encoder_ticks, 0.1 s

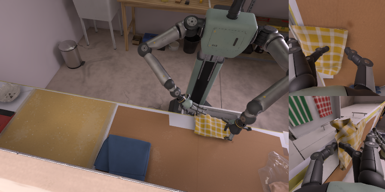R joints 63 57 -101 110 -19 2 44, 470 -83 858, 20 73 -66, 0 67 74, 0, tips 0 -7 146, 23 83 144, 0 10 148, -23 85 142. L joints 94 22 -117 77 -59 16 -31, 599 117 898, -3 -15 -99, 100 2 -4, 40, tips 0 30 145, 23 -100 132, 0 -28 146, -23 -101 131. Torso joints 788. Base. Camera 1230 -285 1979, -59 -14 -79, -23 97 1
2760,2695,900,3297,1828,2069,2544,0,0,-7,146,23,83,144,0,10,148,-23,85,142,3122,2297,717,2923,1372,2228,1691,40,0,30,145,23,-100,132,0,-28,146,-23,-101,131,788,0,0,2048

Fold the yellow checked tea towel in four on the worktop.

2766,2697,901,3300,1822,2068,2544,0,0,18,130,23,89,140,0,-28,123,-23,85,143,3127,2304,722,2933,1366,2227,1701,40,0,30,145,23,-103,128,0,-28,146,-23,-103,129,788,0,0,2048
